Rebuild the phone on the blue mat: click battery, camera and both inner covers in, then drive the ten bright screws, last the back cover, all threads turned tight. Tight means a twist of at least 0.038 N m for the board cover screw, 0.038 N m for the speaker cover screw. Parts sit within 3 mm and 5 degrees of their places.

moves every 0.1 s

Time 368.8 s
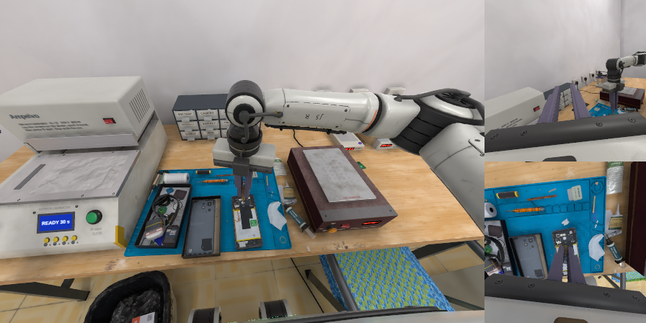C546 R502603314500600500600500492009e576540306 L410535300561499579579500439024e382514176 E495546

R501500500500441500500
R501500500500441500500
R500500500500442500500
R500500501500442500500
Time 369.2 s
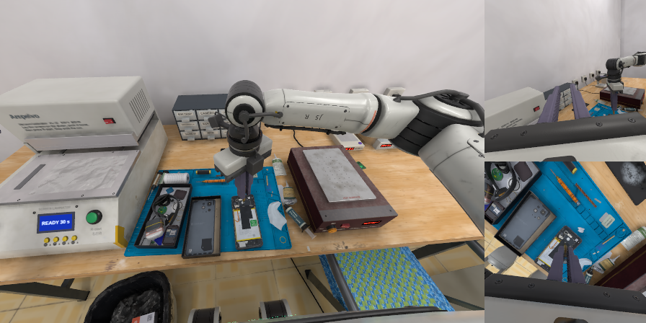C546 R502603314500600500569500573009e576540306 L410535300561499579579500439024e382514176 E495546

R500500501500442500500
R500500500500442500500
R500500500500441500500
R500500500500441500500
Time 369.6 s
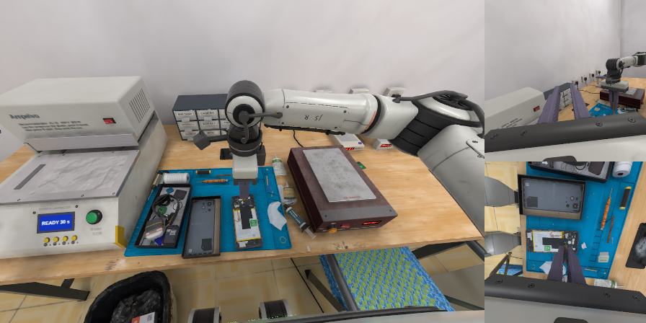C546 R502603314501600500486500599009e576541306 L410535300561499579579500439024e382514176 E495546

R500500501500442500500
R500500501500442500500
R500500500499442500500
R499500500499441500500
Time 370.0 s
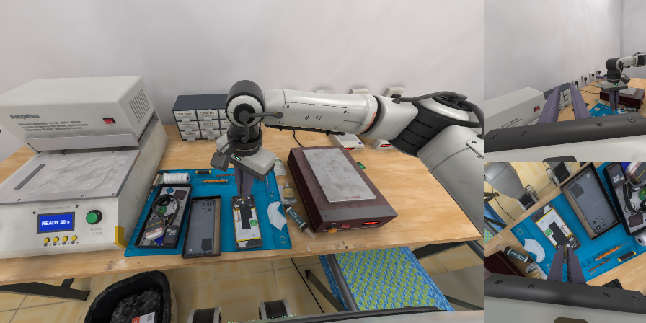C546 R502603314500600500415500552009e576541306 L410535300561499579579500439024e382514176 E495546

R499500500500441500500
R500500500500442500500
R500500500500446500500
R500501500500466500500
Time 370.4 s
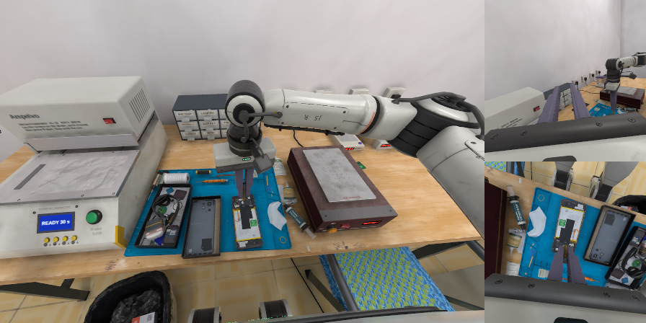C546 R502603314500600500402500479009e576541306 L410535300561499579579500439024e382514176 E495546

R500503499500492500500
R501503499500523500500
R501501500500547500500e501497500
R501501500500557500500
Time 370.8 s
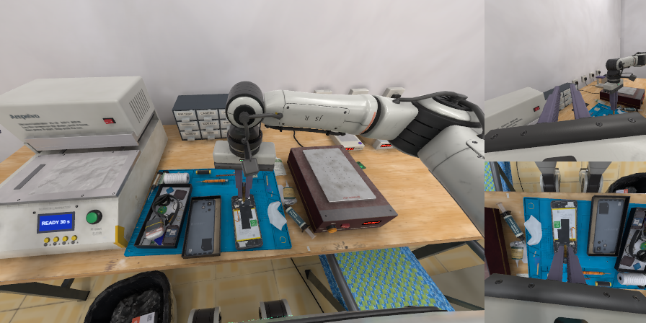C546 R502603314500600500401500515009e576541306 L410535300561499579579500439024e382514176 E495546

R501501500500559500500
R501501500500560500500
R501502500500559500500
R500501500500559500500
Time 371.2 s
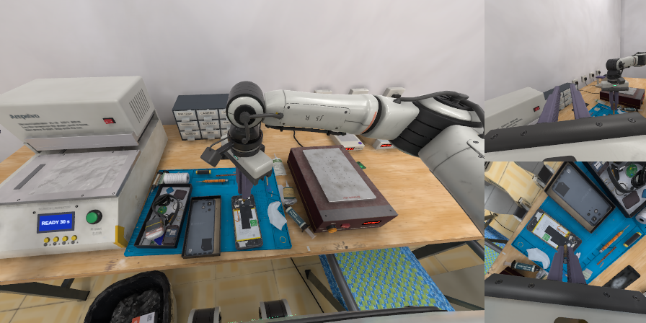C546 R502603314500600500450500587009e577541306 L410535300561499579579500439024e382514176 E495546

R500501500500559500500
R500502499500559500500
R500501499500559500500
R500501499500559500500
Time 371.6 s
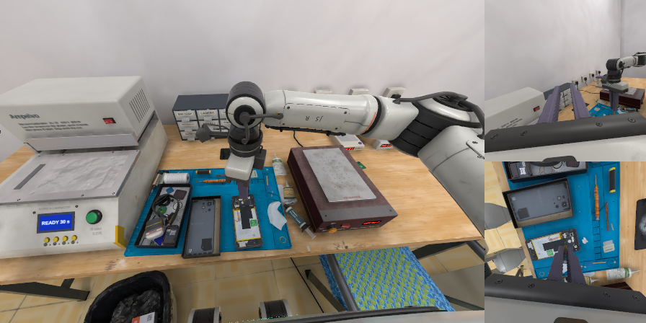C546 R502603314500600500537500593009e577541306 L410535300561499579579500439024e382514176 E495546

R500501500500559500500
R500501500500558500500
R500501500500558500500e501498500
R499501499500558500500
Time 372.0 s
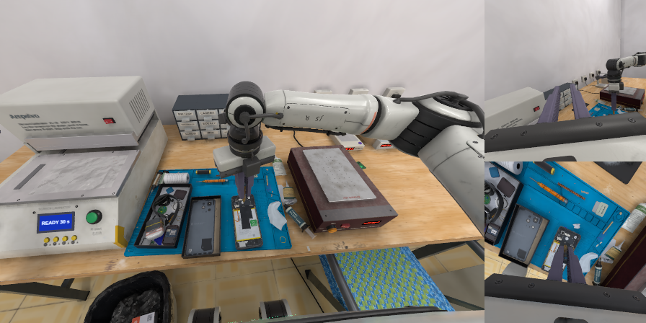C546 R502603314500600500591500541009e577541306 L410535300561499579579500439024e382514176 E495546

R499501499500559500500
R500501500500559500500
R500501500500558500500
R500501500500558500500
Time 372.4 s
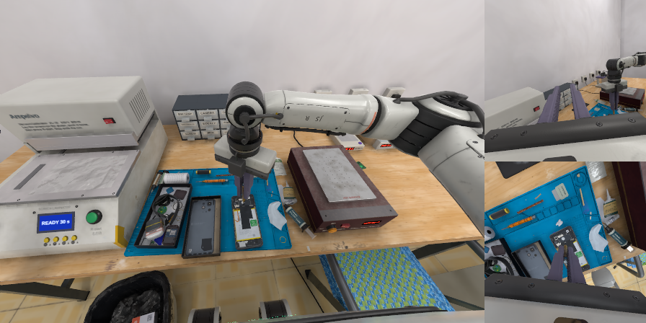C546 R502603314500600500583500445009e577541306 L410535300561499579579500439024e382514176 E495546

R500501500500558500500
R500501500500559500500
R500501501500555500500
R500501501500534500500
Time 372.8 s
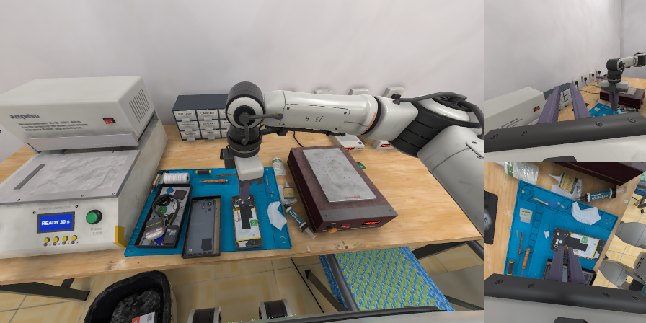C546 R502603314500600500517500401009e577541306 L410535300561499579579500439024e382514176 E495546

hold
R500501500
R500501500500500500500
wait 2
R500500500
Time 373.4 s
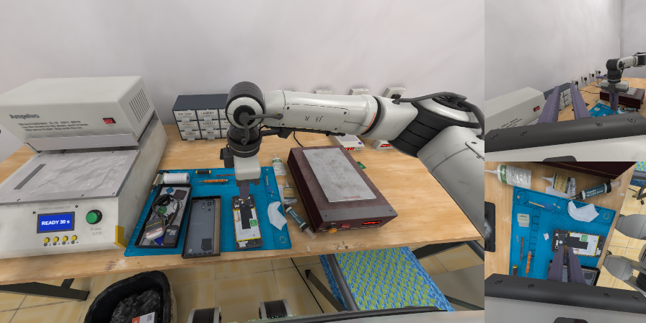C546 R502603314500600500512500401009e576541306 L410535300561499579579500439024e382514176 E495546

R499498500500495500500
R499498500500475500500
R500499500500453500500
R500500500500443500500
